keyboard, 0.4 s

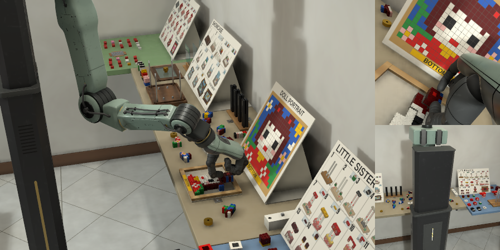R 83 903 1533, 2 100 4, 98 -2 20, 13, tips 22 33 130, 23 77 131, 8 53 76, -13 51 68. Base. Camera 940, -2 43 90, 100 5 0

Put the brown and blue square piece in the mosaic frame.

> a3 f6 s1 x13
